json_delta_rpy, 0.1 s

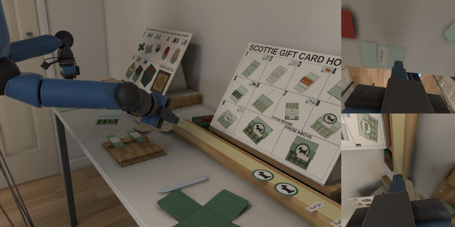R 517 -410 83, 84 6 -54, -54 -3 -84, 0. L 460 140 68, 0 0 -100, -32 -95 0, 0. Base. Camera -162 -1059 452, 67 65 -35, 70 -72 -1

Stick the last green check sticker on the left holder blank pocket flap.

{"right": {"position": {"x": 1.6, "y": 30.2, "z": 0.0}, "rotation": {"roll": -0.1, "pitch": -0.2, "yaw": 3.6}}, "left": {"position": {"x": 0.1, "y": 7.0, "z": 0.7}, "rotation": {"roll": 0.0, "pitch": -0.2, "yaw": 0.6}}}
